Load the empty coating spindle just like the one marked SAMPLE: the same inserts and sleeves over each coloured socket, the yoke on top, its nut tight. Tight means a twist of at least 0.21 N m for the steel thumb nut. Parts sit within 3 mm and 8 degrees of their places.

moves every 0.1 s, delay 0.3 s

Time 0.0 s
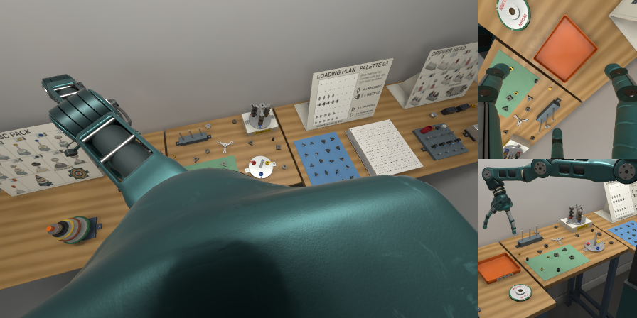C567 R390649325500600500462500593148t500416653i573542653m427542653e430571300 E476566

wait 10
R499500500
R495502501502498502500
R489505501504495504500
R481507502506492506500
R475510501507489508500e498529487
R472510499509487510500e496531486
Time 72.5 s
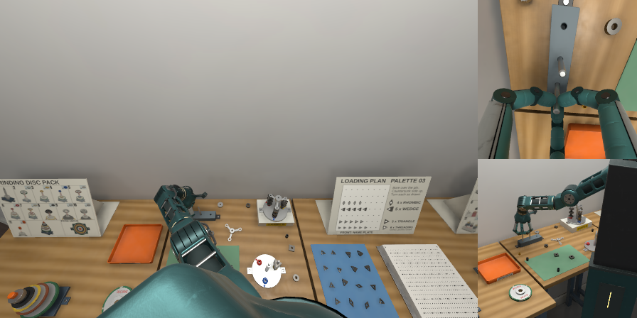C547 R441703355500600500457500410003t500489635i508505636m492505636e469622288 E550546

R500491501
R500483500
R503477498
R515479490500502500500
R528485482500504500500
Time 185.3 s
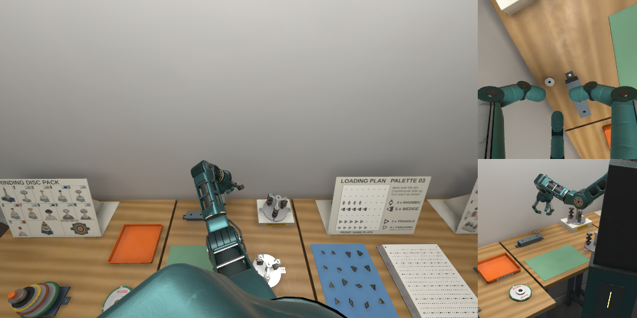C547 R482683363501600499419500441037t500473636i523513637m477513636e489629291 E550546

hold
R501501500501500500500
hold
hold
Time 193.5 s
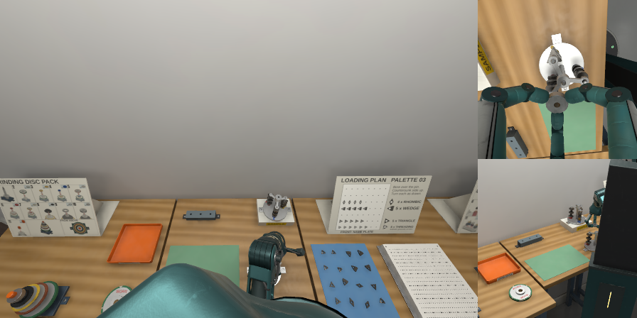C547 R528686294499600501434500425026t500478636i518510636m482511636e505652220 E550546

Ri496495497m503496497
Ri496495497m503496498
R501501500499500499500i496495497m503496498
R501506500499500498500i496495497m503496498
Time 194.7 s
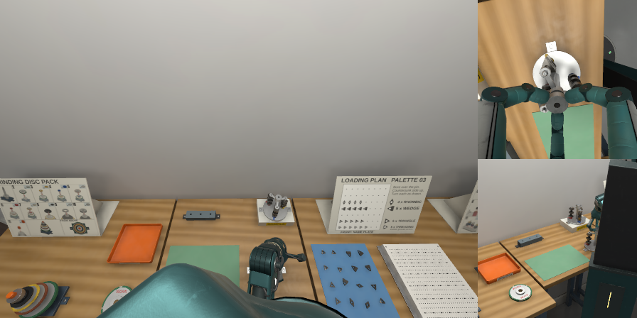C547 R530692291503600498434501425026t500478636i518510636m481511636e505651216 E550546

R501500500500516500500i497495497m503495498
R500500500500519500500i497495497m503495497
R500500500500519500500i496495497m504495497
R501500500500519500500i497496498m503495498
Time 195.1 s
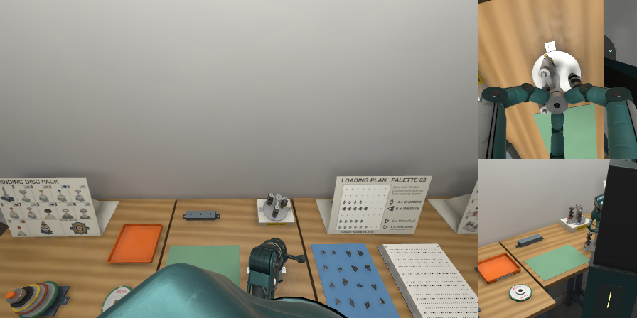C547 R530693292503600498430501428026t500479635i518510636m481511636e505651217 E550546

R500500500500516499500i497496498m503495498
R500500500499509499500i496495497m504495497
R501500500499503500500i497496498m504495498
Ri497496497m503495498
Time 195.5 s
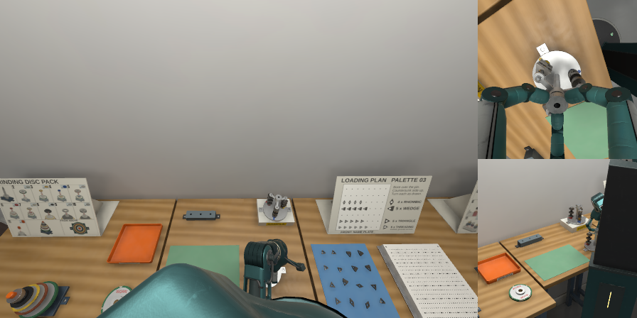C547 R530693291502600498413501451026t500479635i518510636m481511636e507652220 E550546

Ri496495497m504495498
Rt500502499i497497498m503496498
R500501500t500501500i499499500m501499500
Rt500499500i501500500m499500500
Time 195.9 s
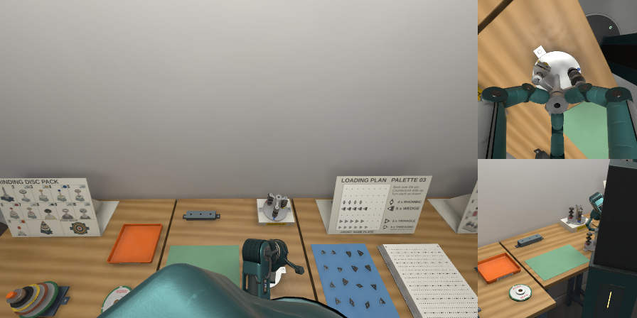C547 R530693292503600497409501458026t500479635i518510636m481511636e507652222 E550546

Rt500498500i501501500m499501500
R500500500500500501500t500498500i502501500m498501500
R500500500502500502500t500498500
R496500504503500502500t500499500
R484501512502501501500i501501500
R478500514500502501500
R491500503
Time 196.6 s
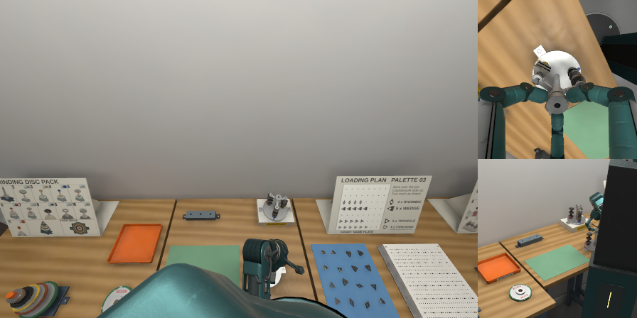C547 R530693291501600498409501458031t500476636i520512637m479512636e507652221 E550546

R507500489
R512500481
R511500476500500500500t500500501
R508501471t500503499
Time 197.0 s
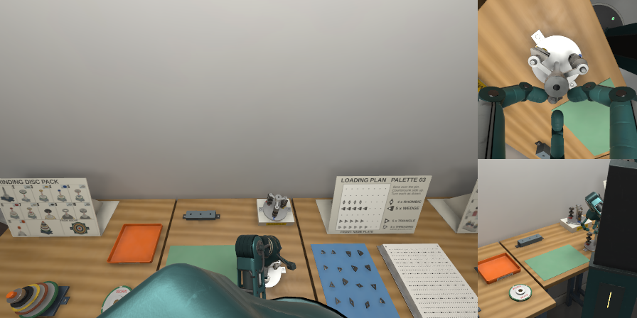C547 R524693295500600500409500460032t500476636i521512637m479512636e508653224 E550546

R506500480t500505498
R508499512t500503499
R508500536t500501500
R498500532t500499500
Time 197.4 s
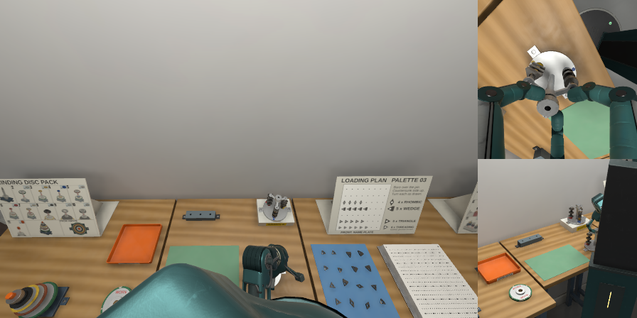C547 R528693288500600500409500459035t500472638i521512637m479512636e506651215 E550546

R487501515
R479500508
R483500502i494496498
R505500485i494497497
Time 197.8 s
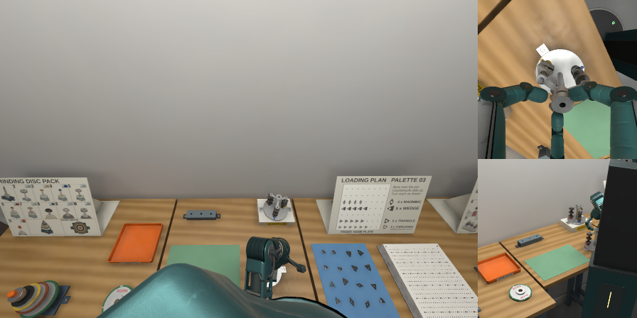C547 R531693294500600499409500459035t500476636i525514638m478513636e507653224 E550546

R524501476i498499499
R526501488t500501500i501500500
R519499506t500502500
R518500515
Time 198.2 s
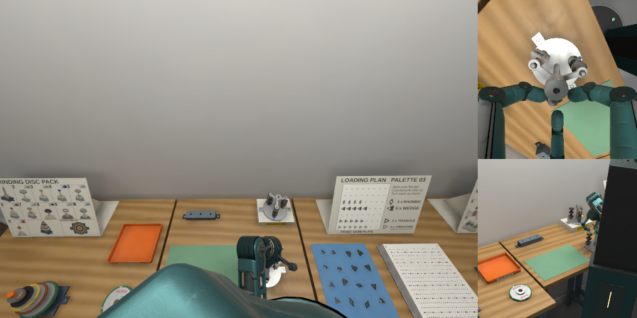C547 R526693294500600501409500459034t500474636i521512636m479512636e508652223 E550546

R511501513m506497498
R484501503m505497498
R466500491m501499500
R476499483
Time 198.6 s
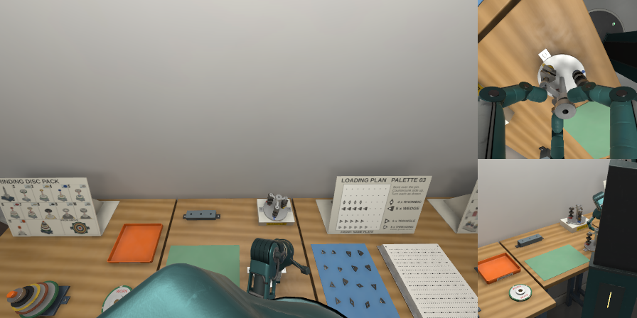C547 R535693294500600500409500459035t500475636i521512636m475514638e506653224 E550546

R496499480i497498499
R504501476i499499500
R506501484
R510500512t500504498
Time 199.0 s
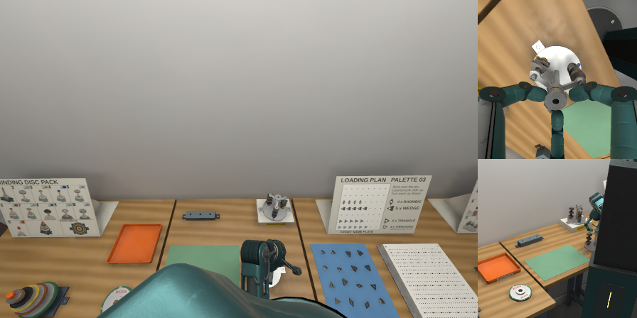C547 R527693292500600501409501459035t500472638i523513636m479512636e507652220 E550546

R509500534t500501499
R498499530
R486501515t500499501
R478500509
